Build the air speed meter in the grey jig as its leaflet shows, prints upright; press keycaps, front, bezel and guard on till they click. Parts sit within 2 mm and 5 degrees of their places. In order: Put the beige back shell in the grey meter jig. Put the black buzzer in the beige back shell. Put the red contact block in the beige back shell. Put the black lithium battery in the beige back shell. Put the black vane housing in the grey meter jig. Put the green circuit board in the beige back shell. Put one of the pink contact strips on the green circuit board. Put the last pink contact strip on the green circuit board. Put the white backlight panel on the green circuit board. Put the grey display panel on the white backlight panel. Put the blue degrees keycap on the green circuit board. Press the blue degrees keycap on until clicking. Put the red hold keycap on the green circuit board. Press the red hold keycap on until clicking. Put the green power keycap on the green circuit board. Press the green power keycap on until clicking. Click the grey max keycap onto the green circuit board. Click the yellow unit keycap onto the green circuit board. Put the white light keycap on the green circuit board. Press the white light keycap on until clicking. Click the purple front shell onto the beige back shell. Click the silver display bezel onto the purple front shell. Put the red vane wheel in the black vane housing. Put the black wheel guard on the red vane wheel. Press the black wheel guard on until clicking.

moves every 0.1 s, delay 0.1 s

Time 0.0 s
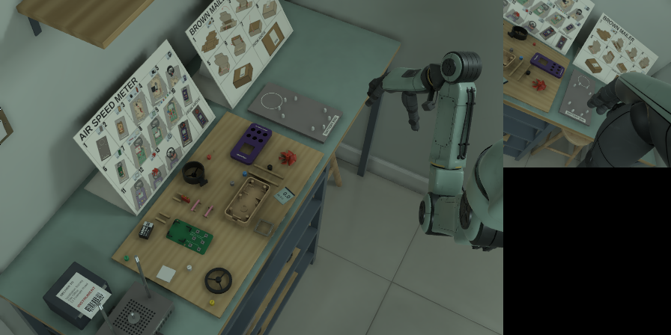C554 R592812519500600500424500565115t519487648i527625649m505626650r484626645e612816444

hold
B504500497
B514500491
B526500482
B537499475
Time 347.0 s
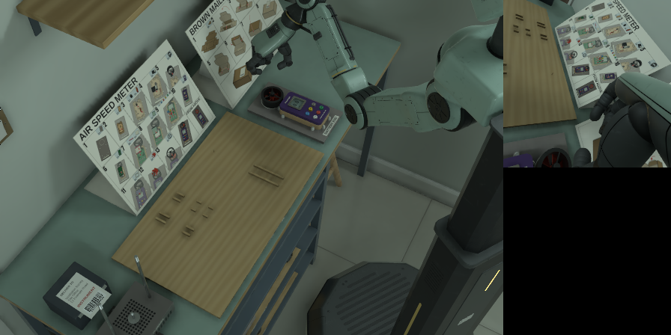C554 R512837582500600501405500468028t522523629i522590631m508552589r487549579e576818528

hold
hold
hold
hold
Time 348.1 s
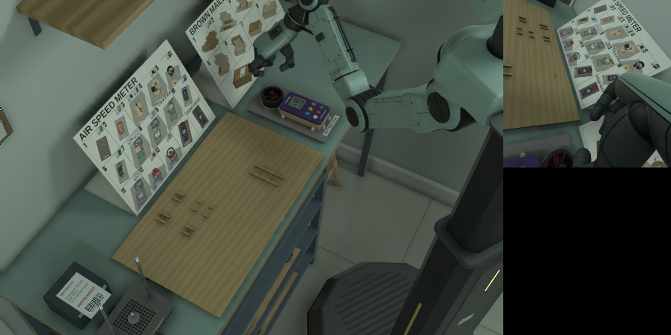C554 R514836580500600500405500468028t522523629i522590631m508552589r487549579e577819528

done
